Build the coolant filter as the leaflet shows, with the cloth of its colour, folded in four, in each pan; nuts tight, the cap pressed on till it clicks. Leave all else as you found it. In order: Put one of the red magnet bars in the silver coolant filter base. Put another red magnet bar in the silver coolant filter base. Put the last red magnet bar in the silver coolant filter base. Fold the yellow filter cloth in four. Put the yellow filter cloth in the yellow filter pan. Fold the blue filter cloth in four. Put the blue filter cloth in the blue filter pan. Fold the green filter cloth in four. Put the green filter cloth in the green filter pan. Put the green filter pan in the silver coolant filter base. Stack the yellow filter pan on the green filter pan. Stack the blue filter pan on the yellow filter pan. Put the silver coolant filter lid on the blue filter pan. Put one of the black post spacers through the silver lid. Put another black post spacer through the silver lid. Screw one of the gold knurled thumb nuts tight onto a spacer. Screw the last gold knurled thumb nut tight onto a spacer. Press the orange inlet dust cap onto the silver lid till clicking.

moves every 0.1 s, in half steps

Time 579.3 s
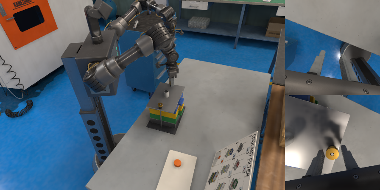C539 R529707525500600499481501598041e510600477 L536693615500600500464500407035e491607652

R499500498500392500500
R500500500502392499500e503504495
R500500500500390500500
R500500500500392500500e501500497
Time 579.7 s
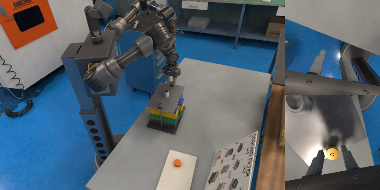C539 R529708525500600500423500564041e510600477 L536693615500600500464500407035e491607652

R500498500500390500500
R500500500500390500500e503502495
R500500500500392500500
R499500498500392500500e503506497
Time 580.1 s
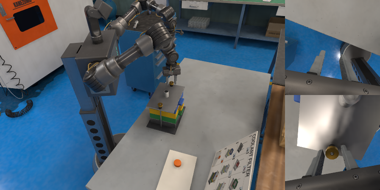C539 R529707525500600500402500482041e510600477 L536693615500600500464500407035e491607653

R500500500500390500500
R500500500500390500500e503506497
R500498500500394500500
R499500498500414500500
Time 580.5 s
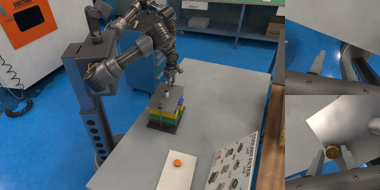C539 R529707525500600500442500419041e510600477 L536693615500600500464500407035e491607652

R499500498500436500500
R500500500500466500500
hold
hold
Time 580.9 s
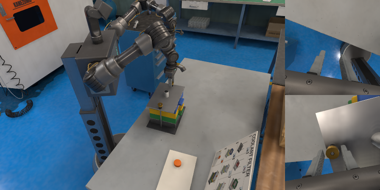C539 R529707525500600500461500408041e509599478 L536693615500600500464500407035e491607652

R499500498500500500500
hold
R500500500500500500460
hold
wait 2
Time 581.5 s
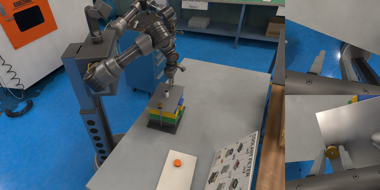C539 R529708525500600500461500408027e509599478 L536693615500600500464500407035e491607652

hold
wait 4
R500500500500504500500
R500500500500520500500
R500500500500542500500
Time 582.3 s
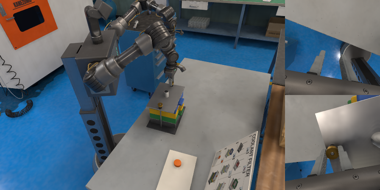C539 R529708525500600500457500410027e509599478 L536693615500600500464500407035e491607652

R500500500500568500500
R500500500500588500500
R500500500500598500500
R499500498500600500500
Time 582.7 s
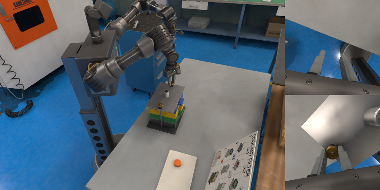C539 R529708525500600500416500446027e511602475 L536693615500600500464500407035e491607653

R499500498500600500500
R499500498500600500500
R497500499500602500500
R497500499500602500500
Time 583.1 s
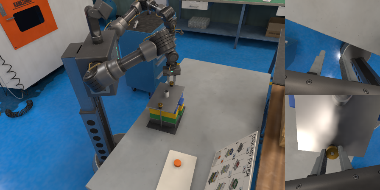C539 R529708525500600500401500513027e514607473 L536693615500600500464500407035e491607653

R497500499500600500500e508514491
R497500499500596500500
R497500499500582500500
R497500499500560500500
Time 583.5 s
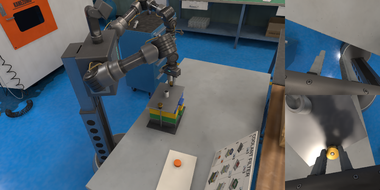C539 R530708525500600500425500566027e515610471 L536693615500600500464500407035e491607653

R497500499500534500500
R497500499500516500500
hold
hold
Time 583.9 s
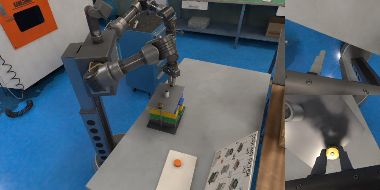C539 R530708525500600500439500579027e516611470 L536693615500600500464500407035e491607653

R497500499500522500500
R497500499500544500500
R497500499500570500500
R497500499500588500500
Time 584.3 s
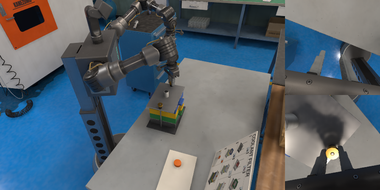C539 R530708525500600500462500593027e516613470 L536693615500600500464500407035e491607653

R498500501500598500500
R498500501500602500500e506518494
R498500501500602500500
R498500501500600500500e499498498
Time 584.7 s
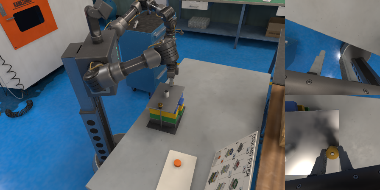C539 R530708525500600500530500596027e518617468 L536693615500600500464500407035e491607653

R498500501500582500500
R498500501500562500500
R500500500500536500500
hold
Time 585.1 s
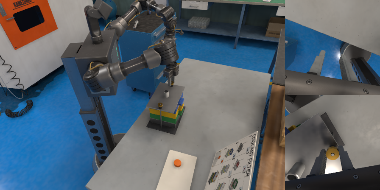C539 R529708525500600500566500575029e518617468 L536693615500600500464500407035e491607653

hold
hold
R499500498500510500500
R499500498500522500500e499498498
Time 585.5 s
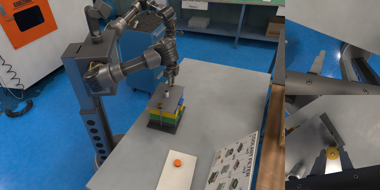C539 R529708525500600500569500572029e518617468 L536693615500600500464500407035e491607653

R499500498500534500500
R499500498500542500500e499496503
R500500500500546500500e496486506
R498500501500544500500
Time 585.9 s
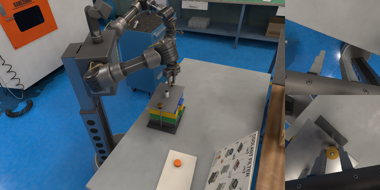C539 R529708525500600500586500551028e518616469 L536693615500600500464500407035e491607653

R498500501500536500500
R500500500500526500500
R499500498500518500500
hold
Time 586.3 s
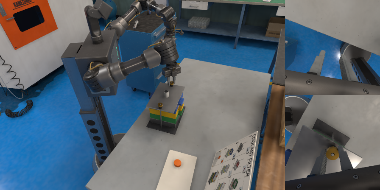C539 R529708525500600500593500535027e518616469 L536693615500600500464500407035e491607653

hold
R499500498500514500500
R499500498500524500500
R499500498500536500500
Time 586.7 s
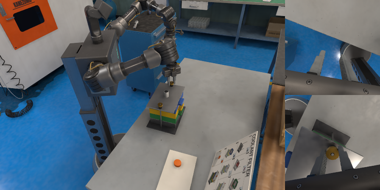C539 R529708525500600500596500528028e518617468 L536693615500600500464500407035e491607653

R499500498500542500500e498494501
R497500499500538500500e495484504
R498500501500528500500
R498500501500516500500
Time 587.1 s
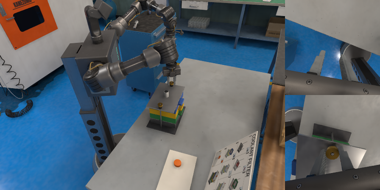C539 R529708525500600500600500505029e517615469 L536693615500600500464500407035e491607652

hold
hold
R497500499500502500513
hold
hold
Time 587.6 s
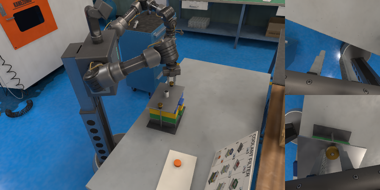C539 R529708525500600500600500503029e517616469 L536693615500600500464500407035e491607653

hold
R500498500
hold
hold
hold
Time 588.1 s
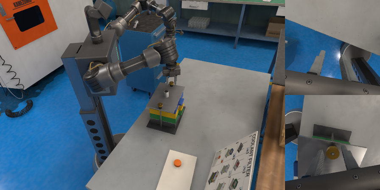C539 R529708525500600500600500502042e517616469 L536693615500600500464500407035e491607652

hold
R500482500
R499464498
R504450494500498500500
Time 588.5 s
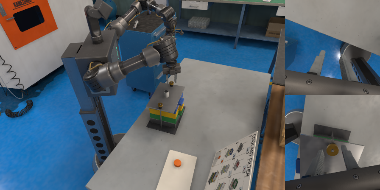C539 R529704525501600500600499502042e517613468 L536693615500600500464500407035e491607653

R509452489500494500500
R525466473500482500500
R540488454501472502500e494482468
R552498441500466500500
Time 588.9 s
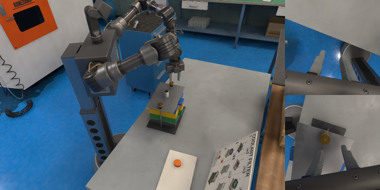C539 R534697519500600500599500513042e515608464 L536693615500600500464500407035e491607653

R557500435500464500500
R558500431500462500500
R554502426500462500503
R544506414499464498500
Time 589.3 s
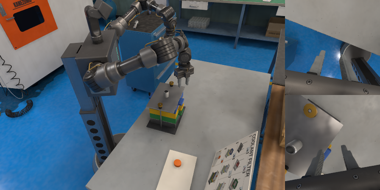C539 R546697505500600500592500539042e514607456 L536693615500600500464500407035e491607653

R531512400499466498507
R513518391500468500500e486496423
R500522389500472500504
R490524392500476500500
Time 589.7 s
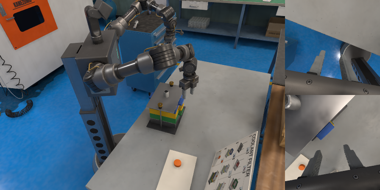C539 R550702481500600500579500561053e512607440 L536693615500600500464500407035e491607653

R485526394500478500503
R481528395500480500500e475524409
R476530394500480500500e472532408
R474534395498480501500e468542407
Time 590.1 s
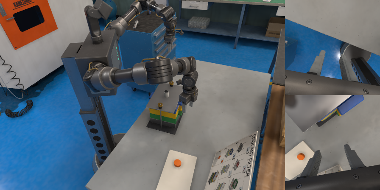C539 R546708459500600501569500572056e507611421 L536693615500600500464500407035e491607653

R471536398498480501500
R469540405500480500500
R467542412500480500503e458542423
R463546417499482498500
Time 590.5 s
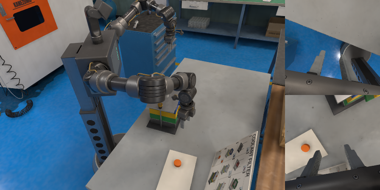C539 R539716439500600501558500581059e499620404 L536693615500600500464500407035e491607652

R461548418499484498500
R460554421500484500500e456546443
R461558424500486500500e455552445
R462562428500488500500e458546455
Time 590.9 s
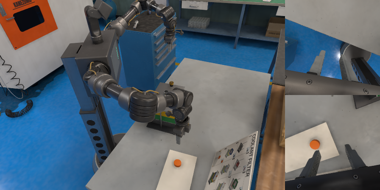C539 R531728423500600501549499587059e489629391 L536693615500600500464500407035e491607653

R468562433500488500500e460548460
R475562441498488501500e466550467
R480556450500492500500e474542477
R486552458500494500500e479534481
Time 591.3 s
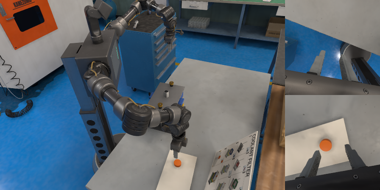C539 R526740411499600501542500591059e482639384 L536693615500600500464500407035e491607653

R493550465499494498500e483542487
R496548474
R496546480500496500500
R499542490
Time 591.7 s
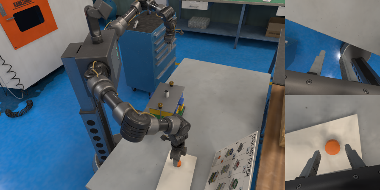C539 R525750406500600501539500592059e480646382 L536693615500600500464500407035e491607653

R499536498
R500530500
R500526500
R500516500
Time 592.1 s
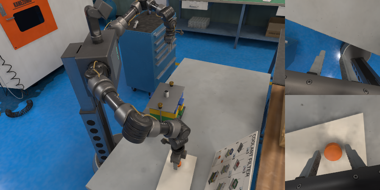C539 R525756406500600500539500592059e481650384 L536693615500600500464500407035e491607653

hold
hold
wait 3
R503500501
hold
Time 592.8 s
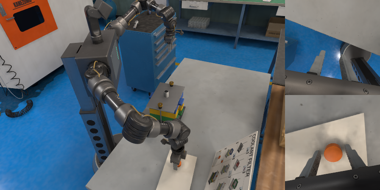C539 R525757406500600500539500592059e482650384 L536693615500600500464500407035e491607653

hold
hold
R498498501500500500460
R498498501500500500460
R500500500500500500460
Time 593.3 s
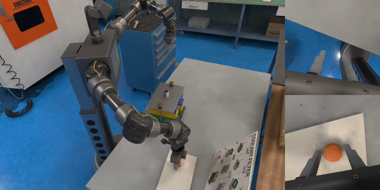C539 R525757406500600500539500592058e482650384 L536693615500600500464500407035e491607653

R500500500500500500460
R500500500500500500460
hold
hold
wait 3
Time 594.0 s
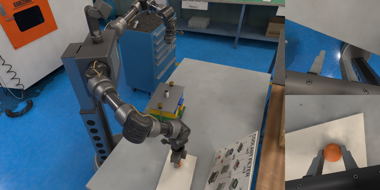C539 R525757406500600500539500592039e482650384 L536693615500600500464500407035e491607653

R501484502
R499468504
R500450506
R499442511
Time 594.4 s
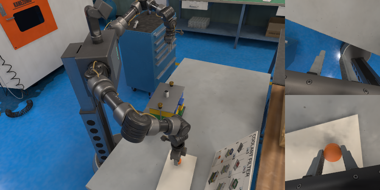C539 R525751407500600500539500592039e480647383 L536693615500600500464500407035e491607653

R504430520
R510426530
R516422543
R522420556e528452522
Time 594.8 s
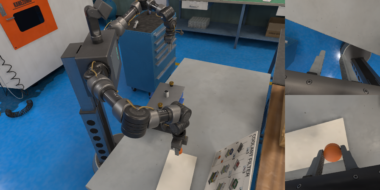C539 R528734414500600501539499592039e481640383 L536693615500600500464500407035e491607653

R527422563
R528426569
R528432573e544448545
R529436577e546444552
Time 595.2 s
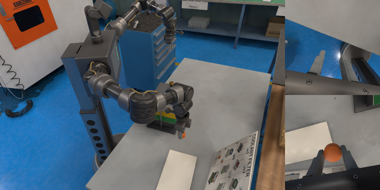C539 R533719428500600500539500592039e489630390 L536693615500600500464500407035e491607653

R526438580e544440557
R523440583500500500500e541442560
R516444583e535450558
R511448585e531456557
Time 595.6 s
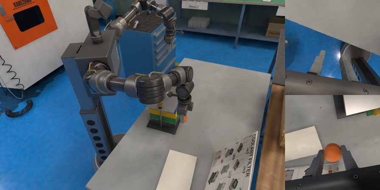C539 R538706446500600500539500592039e497618403 L536693615500600500464500407035e491607652

R497454583e525452557
R486460580e519454553
R477462579e515462548
R470468577e514472544
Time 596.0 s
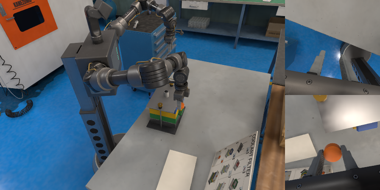C539 R535699461500600500539500592039e501609414 L536693615500600500464500407035e491607652

R466472578
R464476579
R464478579
R465484574
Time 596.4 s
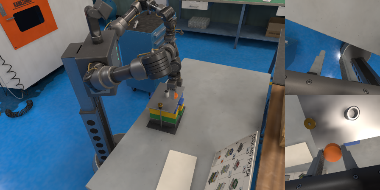C539 R527693479500600500539500592039e505605424 L536693615500600500464500407035e491607652

R469490567
R473494559
R478498549
R482500542e510492537
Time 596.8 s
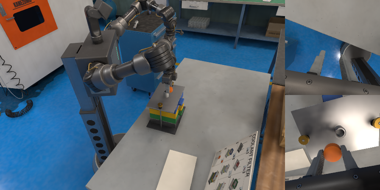C539 R522692490500600500539500592039e508603433 L536693615500600500464500407035e491607652

R484504537e509494535
R486504536
R485506532
R488504527
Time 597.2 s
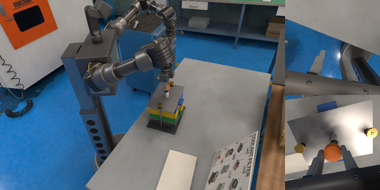C539 R519693497500600500539500592039e510602440 L536693615500600500464500407035e491607653

R493502517
hold
hold
hold
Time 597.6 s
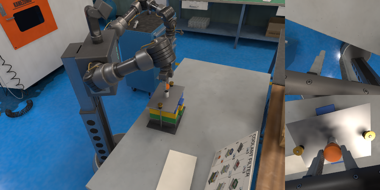C539 R518693499500600500539500592039e510602442 L536693615500600500464500407035e491607653

hold
R500510500
R500520500
R497524499
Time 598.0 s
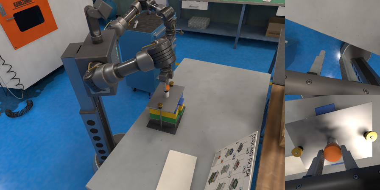C539 R518696499500600500539500592039e511604442 L536693615500600500464500407035e491607653

R497522499
R500520500
R500518500
R500514500
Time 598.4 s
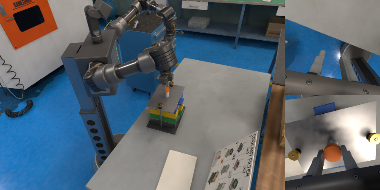C539 R518700499500600500539500592039e513607442 L536693615500600500464500407035e491607653

R500510500
R500510500
R499510498
hold
